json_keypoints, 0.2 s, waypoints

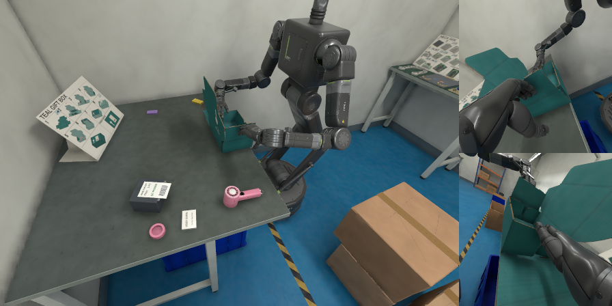R 386 -145 820, 2 46 -89, 41 81 42, 29, tips 56 104 73, 27 143 97, 5 154 102, -15 151 89, -50 122 83. L 371 216 924, 6 -37 -93, -15 91 -38, 74, tips 15 -4 124, 21 -92 125, 4 -94 125, -12 -94 121, -27 -91 108. Base. Camera 735 919 1569, -25 -69 -68, -94 33 2
{"right": {"points": [383.7, -200.0, 927.1, 376.3, -165.1, 809.9, 396.4, -125.5, 830.7], "thumb": [56.0, 104.4, 72.5], "index": [26.6, 143.2, 96.7], "middle": [5.0, 153.6, 101.8], "ring": [-14.9, 150.8, 89.1], "little": [-49.8, 121.9, 83.3]}, "left": {"points": [363.7, 260.4, 1035.2, 363.3, 259.1, 906.2, 377.9, 172.8, 941.7], "thumb": [15.0, -3.6, 124.5], "index": [21.2, -92.1, 125.4], "middle": [3.8, -94.1, 125.3], "ring": [-12.4, -94.1, 121.3], "little": [-27.4, -91.5, 108.4]}, "base": [0.0, 0.0, 0.000]}

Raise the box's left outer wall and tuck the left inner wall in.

{"right": {"points": [384.8, -198.7, 919.6, 373.9, -166.6, 801.7, 395.4, -125.4, 821.9], "thumb": [57.1, 103.1, 74.4], "index": [26.5, 143.3, 96.6], "middle": [5.3, 153.1, 102.2], "ring": [-17.8, 145.1, 96.7], "little": [-49.9, 121.8, 83.4]}, "left": {"points": [376.5, 238.5, 1043.6, 377.5, 221.8, 918.9, 384.1, 153.8, 950.9], "thumb": [15.0, -15.6, 124.5], "index": [21.2, -80.1, 125.4], "middle": [3.8, -82.1, 125.2], "ring": [-12.4, -81.2, 121.3], "little": [-27.4, -80.4, 109.4]}}
